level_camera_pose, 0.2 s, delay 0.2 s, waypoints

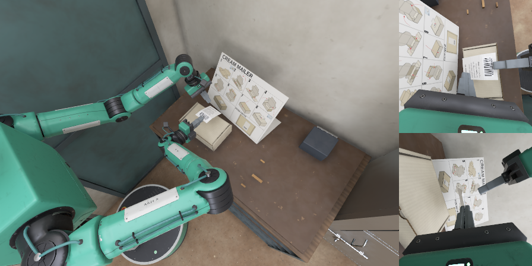R -104 793 477, 67 17 72, 12 -98 13, 0. L -63 748 554, 37 91 -17, -82 23 -52, 0. Base. Camera 1004, -12 88 45, 99 14 0
R474698369567517572512402513000 L484687389537591483418523448000 B500500500

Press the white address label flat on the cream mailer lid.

R471716366567518572512402513000 L488697386536592483418523448000 B500501499
